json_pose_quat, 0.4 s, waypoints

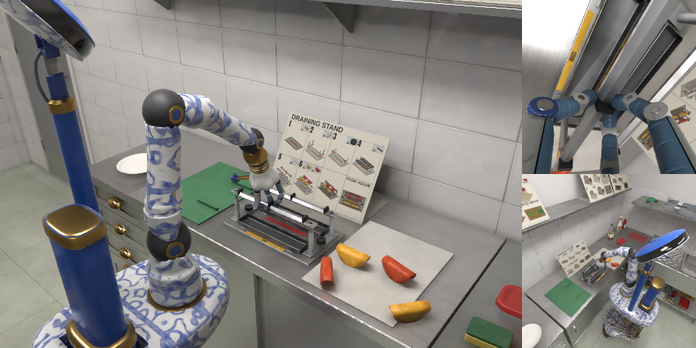R 451 -2 1032, 30 -1 -95, 95 0 30, 14, tips 0 -24 146, 9 6 146, -8 6 147. Base. Camera -490 -858 1816, 64 61 -47, 67 -74 -4
{"arm": {"position": [0.451, -0.002, 1.032], "rotation": [0.113, 0.698, 0.700, 0.105], "gripper": 0.014, "thumb": [0.000, -0.024, 0.146], "index": [0.009, 0.006, 0.146], "middle": [-0.008, 0.006, 0.147]}, "base": [0.000, 0.000, 0.000]}

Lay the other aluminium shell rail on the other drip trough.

{"arm": {"position": [0.451, -0.003, 1.023], "rotation": [0.113, 0.700, 0.698, 0.102], "gripper": 0.012, "thumb": [0.000, -0.004, 0.137], "index": [-0.015, -0.008, 0.128], "middle": [0.018, -0.010, 0.126]}}
